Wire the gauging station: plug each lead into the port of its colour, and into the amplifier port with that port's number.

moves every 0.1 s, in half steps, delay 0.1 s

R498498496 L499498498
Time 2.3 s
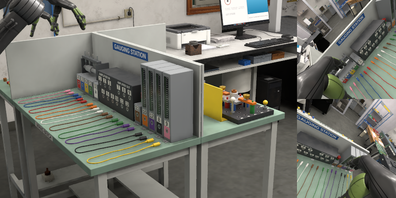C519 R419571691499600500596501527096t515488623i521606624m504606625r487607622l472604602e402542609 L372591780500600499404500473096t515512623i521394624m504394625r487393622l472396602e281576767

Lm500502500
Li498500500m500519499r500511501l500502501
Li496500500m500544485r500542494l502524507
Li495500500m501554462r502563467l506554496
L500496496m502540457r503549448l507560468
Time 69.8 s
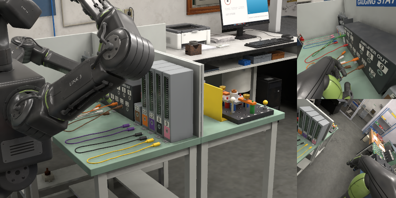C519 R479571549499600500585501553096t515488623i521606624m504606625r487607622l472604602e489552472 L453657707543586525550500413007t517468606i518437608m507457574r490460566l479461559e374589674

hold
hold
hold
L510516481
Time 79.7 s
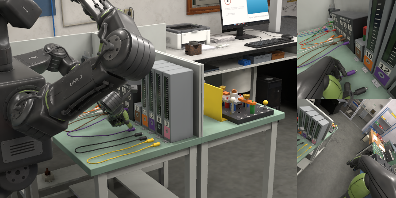C519 R479571548499600500585501553096t515488623i521606624m504606625r487607622l472604602e489552471 L477672670545587522543501410007t517469606i518437608m506457574r490460566l479461560e406596667

L505502475500502500500
hold
hold
hold
hold
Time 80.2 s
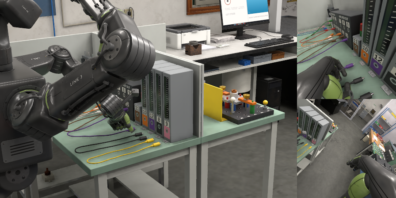C519 R479571548499600500585501553096t515488623i521606624m504606625r487607622l472604602e489552471 L478673665545587522542501409007t517469606i518437608m506457574r490460566l479461560e410597665

L515508510
L531520520497500499500
L533528519
L521528514
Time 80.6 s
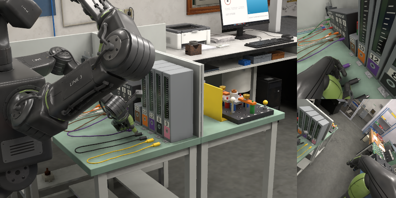C519 R479571548499600500585501553096t515488623i521606624m504606625r487607622l472604602e489552471 L482676668545587521542500409007t517469606i518437608m506457574r490460566l479461560e412599664

L510526506
L503522501
L500512500
hold
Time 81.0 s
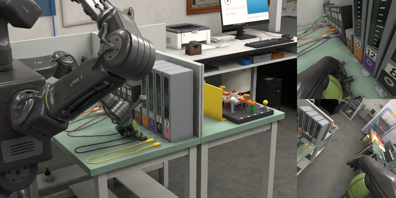C519 R479571548499600500585501553096t515488623i521606624m504606625r487607622l472604602e489552471 L485682669545587521542500409007t517469606i518437608m506457574r490460566l479461560e414602663

hold
Lt500495500i500505500
L497500499
Li500505500
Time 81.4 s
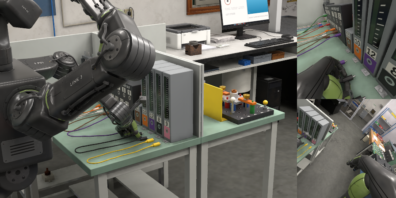C519 R479571548499600500585501553096t515488623i521606624m504606625r487607622l472604602e489552471 L485682670545587521542499409004t518467606i518440608m506457574r490460566l479461560e414603662

Lt500500499i500503498
L498500501t501494497i502507496m500500498r500500498l500500498
Lt501489494i502512493m500500497r500500497
Lt501487494i502512493m500500497r500500497l501500497
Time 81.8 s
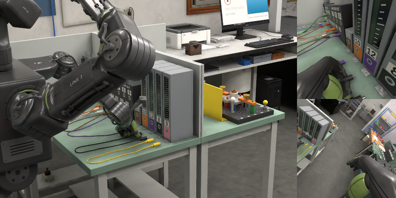C519 R479571548499600500585501553096t515488623i521606624m504606625r487607622l472604602e489552471 L485682670545587520542499409002t518466606i519442607m506457573r490460565l479461559e414603663

Lm500500497r500500497
L499496498i502512494m500500497r500500497l501499497
L497488499t501490495i502510495m500500497r500500497
L496476500t501494497i501507497m500500497r500500497l500500498
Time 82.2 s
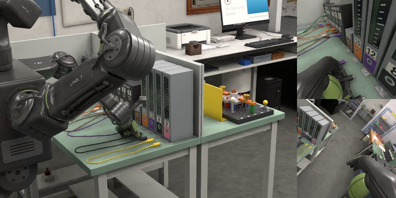C519 R479571548499600500585501553096t515488623i521606624m504606625r487607622l472604602e489552471 L485682669545587520542500409001t517465606i518442607m506457569r490460561l479461555e414603662

L487458500500498500500t501496498i501505498m500500497r500500497l500500498
L471444502500496500500t501495498m500500497l500500498
L447440515500496500500m500500497r500499498l500499498
L423444530498496501500m500499498
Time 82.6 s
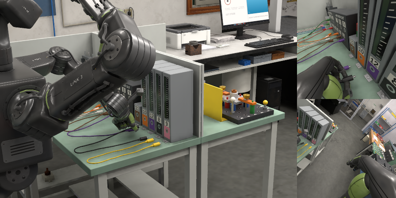C519 R480571548499600500585501553096t515488623i521606624m504606625r487607622l472604602e489552471 L481672670545587521543500410002t518466606i518442608m506457565r490460558l479460553e411598665

L412448543499496503500t501493497i501507497l500499499
L414454551499494503500t501492496i502508496m500499499r499499499l500499499
L425464563t501490495i502509495
L431470575498494501500i502510494r500499499l500499499e408480515
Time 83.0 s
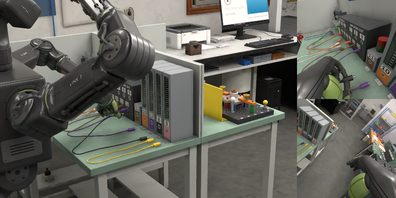C519 R479571548499600500585501553096t515488623i521606624m504606625r487607622l472604602e489552471 L465663678543587522546500411002t518466606i519442608m506456563r490459557l479459552e393591672

L436474584499494503500t501489495r500498499
L443478589499494503500
L465478596501494502500
L490480596501496502500t502493497i501507497
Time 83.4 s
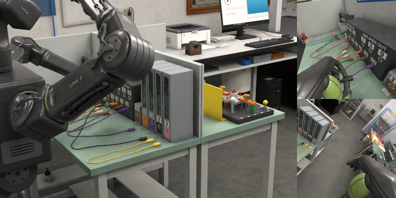C519 R479571548499600500585501553096t515488623i521606624m504606625r487607622l472604602e489553472 L450657699541588523550499413002t517465606i519442608m506455563r490457556l478458551e374589674

L520484589501496502500
L542492575501496502500t502492496i501508496
L549504553500496500500t501490495i501509495e562496496
L542512532t501489494i501510494e554502496
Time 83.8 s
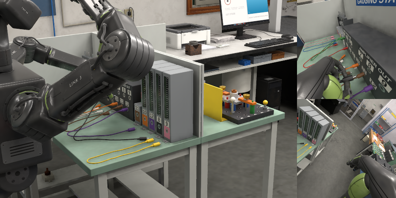C519 R479571548499600500585501553096t515488623i521606624m504606625r487607622l472604602e489553472 L455655718540589524552499415002t518465606i519442608m506455563r490457556l478458551e377589674

L524508515502498499500t502488494i502511494
L507502501t502487493i502512493
Lt502487494
hold
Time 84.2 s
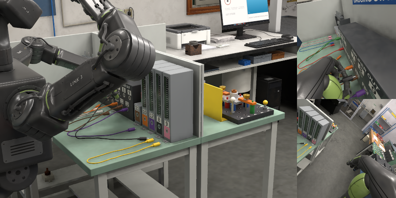C519 R479571548499600500585501553096t515488623i521606624m504606625r487607622l472604602e489552471 L460658721540589524553499415001t517465606i518442608m506455563r490457556l478458551e384589674

Lt502491496i502508496
Lt501494497i501506497
hold
hold
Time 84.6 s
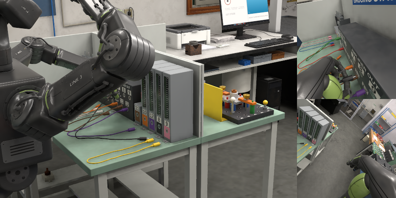C519 R479571548499600500585501553096t515488623i521606624m504606625r487607622l472604602e489552471 L460658721540588524553499415002t517465606i519442608m506455563r490457556l478458551e384589674

hold
L508498502502498499500
L517496507502496499500
L518496508
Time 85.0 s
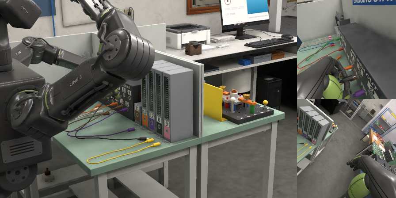C519 R479571548499600500585501553096t515488623i521606624m504606625r487607622l472604602e489552471 L461658721540588525554500416002t517465606i518442608m506455563r490457556l478458551e385589673

L514496509502498499500
L510498506
L508496502
L507496501
